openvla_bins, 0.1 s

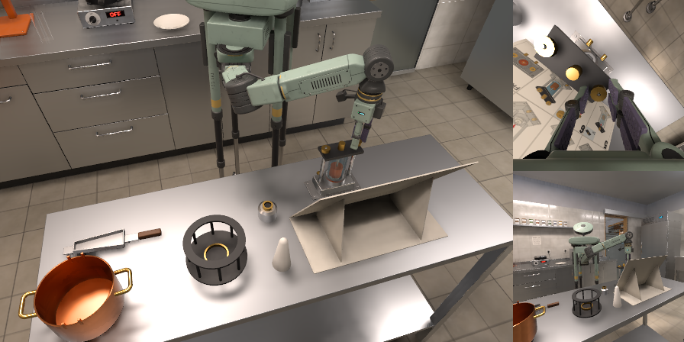R 296 -93 1059, 0 70 72, 50 -62 60, 33. Base. Camera 886, 0 -70 -72

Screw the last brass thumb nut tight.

128 128 128 128 129 129 43 128 128 128
